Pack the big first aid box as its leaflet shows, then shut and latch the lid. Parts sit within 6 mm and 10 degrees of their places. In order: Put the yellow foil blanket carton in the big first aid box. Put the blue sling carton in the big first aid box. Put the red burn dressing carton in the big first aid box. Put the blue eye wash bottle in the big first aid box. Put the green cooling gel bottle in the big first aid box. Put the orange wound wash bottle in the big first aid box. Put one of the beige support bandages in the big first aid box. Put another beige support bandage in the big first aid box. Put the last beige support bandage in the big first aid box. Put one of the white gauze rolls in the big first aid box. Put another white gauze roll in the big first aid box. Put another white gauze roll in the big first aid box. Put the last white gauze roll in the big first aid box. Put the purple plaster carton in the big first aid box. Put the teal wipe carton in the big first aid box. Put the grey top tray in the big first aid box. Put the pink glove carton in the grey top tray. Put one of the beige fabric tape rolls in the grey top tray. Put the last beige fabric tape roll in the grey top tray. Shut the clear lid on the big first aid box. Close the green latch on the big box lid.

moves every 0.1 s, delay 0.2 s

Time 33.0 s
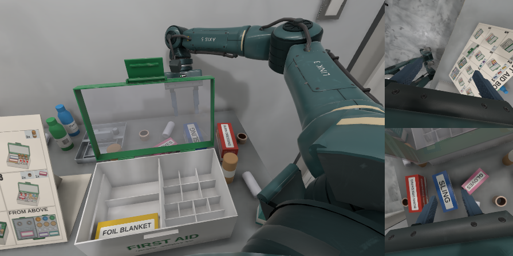C541 R497590365509590457401503485053e550530344 L372531254500600500468500595110e390494183 E461541

R504511498
hold
R499499500500500500500
hold
hold
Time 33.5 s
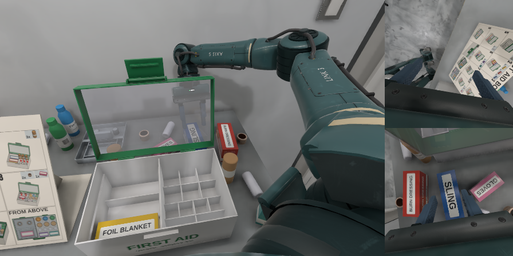C541 R501598364510589456403500477053e555535344 L372532254500600500468500595110e390494184 E461541

R500500500
R500502500500500500515
R501514499
R501526498
R501530497
R500526499
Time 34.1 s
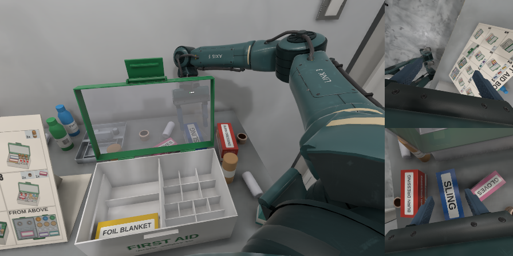C541 R501600364510589456403500477067e554535344 L372532254500600500468500595110e390494184 E461541

R500516500
hold
hold
hold
R500500500500500500495
hold
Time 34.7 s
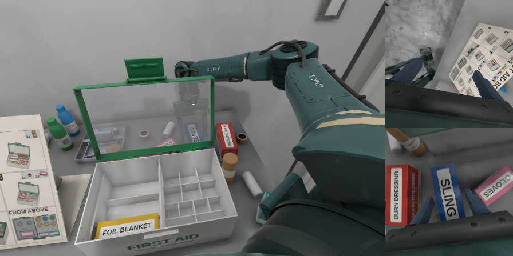C541 R502611363511589456403500477068e553540344 L372531254500600500468500595110e390494184 E461541

R500500500500500500495
hold
R500500500500500500495
hold
R500500500500500500495
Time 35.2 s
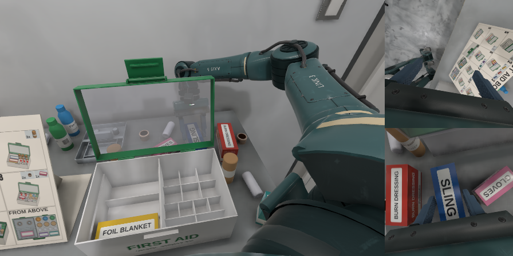C541 R502611363510589456403500477058e553540344 L372532254500600500468500595110e390494184 E461541

hold
R500500500500500500495
hold
R500500500500500500495
hold
R500493500
R500481500
